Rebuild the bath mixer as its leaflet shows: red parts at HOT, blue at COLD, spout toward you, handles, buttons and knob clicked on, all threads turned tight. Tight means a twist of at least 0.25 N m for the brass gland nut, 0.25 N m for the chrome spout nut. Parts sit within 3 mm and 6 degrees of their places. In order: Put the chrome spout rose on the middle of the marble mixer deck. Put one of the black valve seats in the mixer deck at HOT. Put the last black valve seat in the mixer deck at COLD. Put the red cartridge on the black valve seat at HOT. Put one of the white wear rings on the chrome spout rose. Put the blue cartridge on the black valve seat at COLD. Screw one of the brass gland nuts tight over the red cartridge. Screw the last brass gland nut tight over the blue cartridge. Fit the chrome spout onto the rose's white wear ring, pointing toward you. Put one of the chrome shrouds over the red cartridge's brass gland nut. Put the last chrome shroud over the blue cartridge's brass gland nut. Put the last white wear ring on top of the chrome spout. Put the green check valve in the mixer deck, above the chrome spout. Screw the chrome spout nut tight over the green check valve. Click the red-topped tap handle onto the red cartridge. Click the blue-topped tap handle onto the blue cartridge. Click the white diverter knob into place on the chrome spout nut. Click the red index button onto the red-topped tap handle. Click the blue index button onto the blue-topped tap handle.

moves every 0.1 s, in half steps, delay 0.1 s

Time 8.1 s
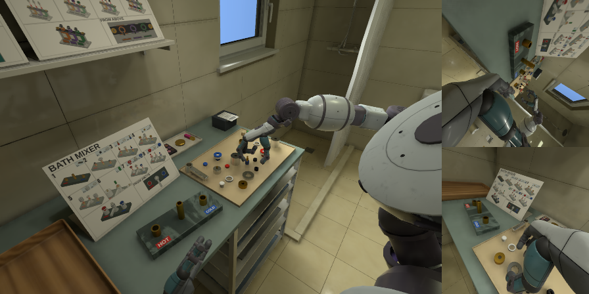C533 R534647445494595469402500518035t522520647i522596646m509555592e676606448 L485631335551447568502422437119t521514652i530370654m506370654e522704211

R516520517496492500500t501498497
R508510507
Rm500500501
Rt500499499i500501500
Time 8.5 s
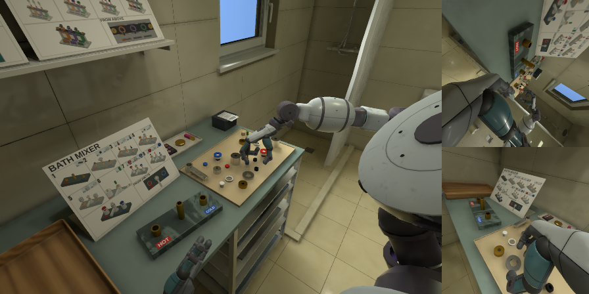C533 R536649447495594467401500514038t523518643i522598645m508555593e677607447 L485631335551447568502422437119t521514652i530370654m506370654e522704211

hold
hold
R496508500
R491520500
R482538501
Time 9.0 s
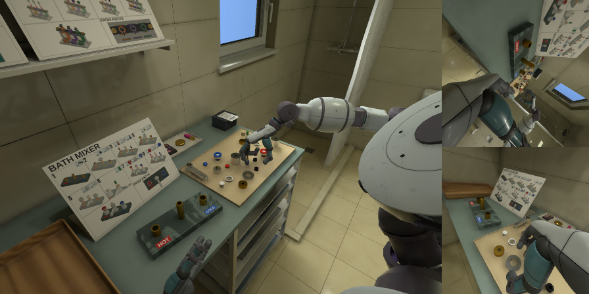C533 R536651447495594467401500514038t523518643i522598645m508555593e676608448 L485631335551447568502422437119t521514652i530370654m506370654e522704211

R477552503
R474560503
R476560502e475514509
R482550501e483506507
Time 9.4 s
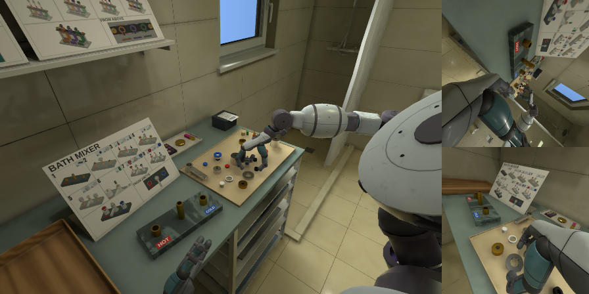C533 R531662448496594467401500514038t523518643i522598645m508555593e671611450 L485631335551447568502422437119t521514652i530370654m506370654e522705211

R491540500e490508503
R497528499
R502520499
hold
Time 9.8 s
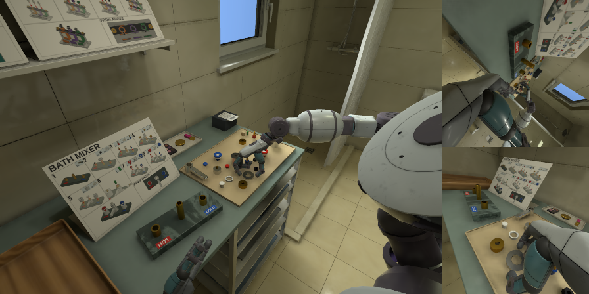C533 R529669448495594467401500514038t523518643i522598645m508555593e670613450 L485631335551447568502422437119t521514652i530370654m506370654e522705211

hold
hold
R499506498t501503494i501497494
R499508498t501505492i502495492
R499510498t501505492i502495492
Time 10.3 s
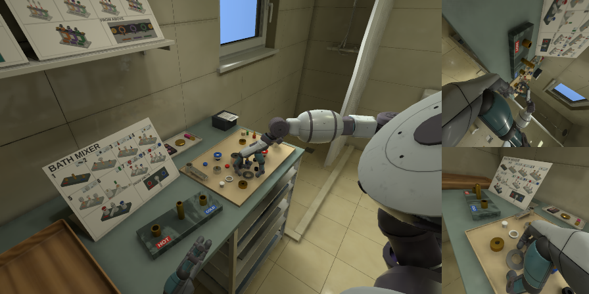C533 R529669448495594467401500514035t523520640i523596641m508555593e670613450 L485631335551447568502422437119t521514652i530370654m506370654e522705211

R499506498t501504495i501495495
R501506497t501504498i500500499
R501504497t500499502i500499500
Rt499501502i500497500m500500499
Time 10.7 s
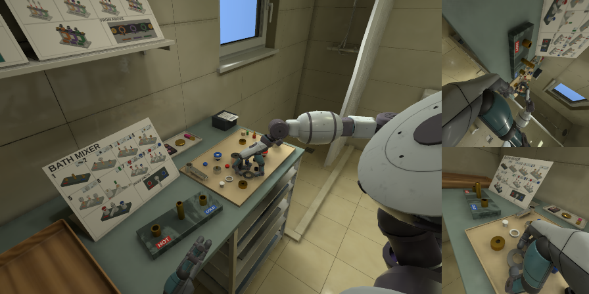C533 R529671447495594467401500514029t524524634i524593635m508555593e670613450 L485631335551447568502422437119t521514652i530370654m506370654e522705211

Rm500500496
Rt500504500i501495499
Ri501496498m500500496
Rt501505499i501495498m500500496
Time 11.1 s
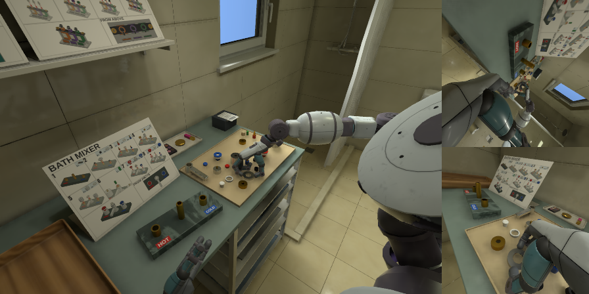C533 R529671447495594467401500514029t524524636i524592635m508555589e670613450 L485631335551447568502422437119t521514652i530370654m506370654e522705211

Rt501506497i501494498m500500496
Rt500506497m500500496
R500502500m500500496
hold
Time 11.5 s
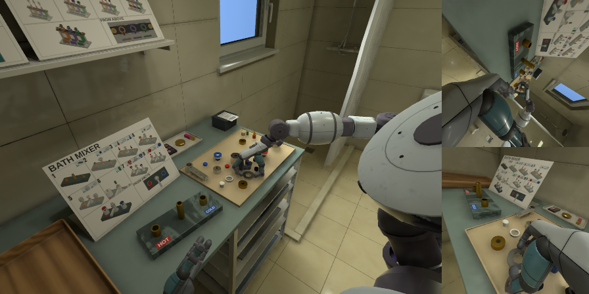C533 R529671447495594467401500514028t524525634i525592635m508555584e670613450 L485631335551447568502422437119t521514652i530370654m506370654e522705211

Rt500507499i501493499m500500497
R500500500t500509497i501491498
R500494500m501501498
R500482500
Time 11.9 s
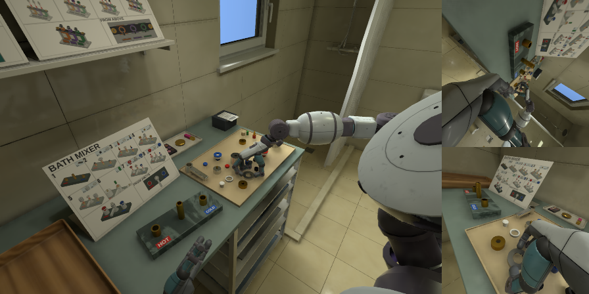C533 R529671447495594467401500514028t524525634i525592635m508555581e670613450 L485631335551447568502422437119t521514652i530370654m506370654e522705211

R497462499
R492446493i502490497m500500498
R476438477500498500500
R456440460500496500500e457488516
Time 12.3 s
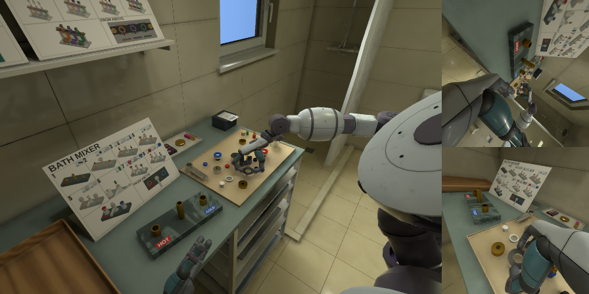C533 R527661445495594467401500514028t524525634i525592635m509556579e669612451 L485631335551447568502422437119t521514652i530370654m506370654e522705211

R438452443
R426464431499496498500
R421470424500496500500
R419468425500496500500e411500520
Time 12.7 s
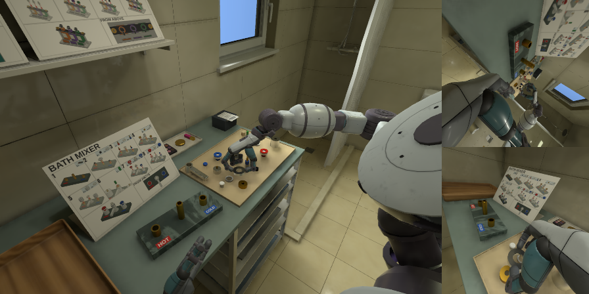C533 R513653432497594467401500511028t524525634i525592635m509555578e654612455 L485631335551447568502422437119t521514652i530370654m506370654e522705211

R422470426500496500500e412496518
R422468426501496502500e403494514
R422470426501496502500e405498510
R419470425500496500500e399494506
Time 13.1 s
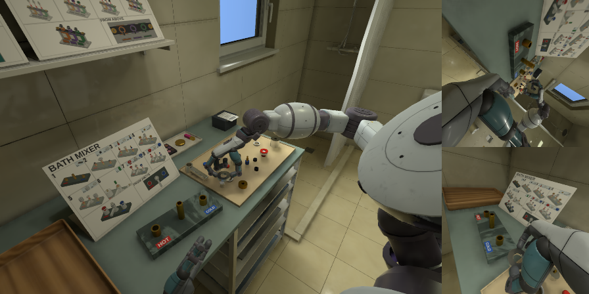C533 R497646417497594467400500508028t524525634i525592635m509555578e635611459 L485631335551447568502422437119t521514652i530370654m506370654e522705211

R420472427500496500500e399494502
R422470426498496501500e399490498
R422470426499496503500e399488493
R422470426501496502500e400486490
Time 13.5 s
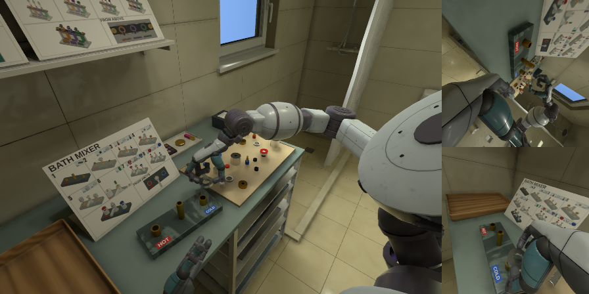C533 R480640403499594466400500505028t524525634i525592635m509555578e614609459 L485631335551447568502422437119t521514652i530370654m506370654e522705211

R426472431501496502500e404486486
R432472437501496502500e411486482
R445478448e427488482
R458486459e444492485
